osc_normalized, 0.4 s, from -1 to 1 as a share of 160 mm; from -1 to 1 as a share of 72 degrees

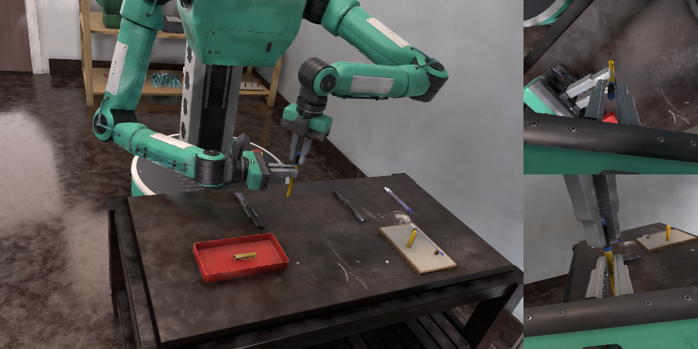R 472 38 112, 16 99 0, 99 -16 -1, 9. L 473 46 154, -1 -1 -100, 76 65 -1, 15. Base. Camera 1274 -465 641, -76 40 -51, 37 91 17

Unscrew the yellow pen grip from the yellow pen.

[0.000, 0.000, 0.000, 0.000, 0.000, 0.000, 1.00, 0.000, 0.004, 0.002, -0.008, -0.007, -0.636, 0.72, 0.000, 0.000, 0.000]
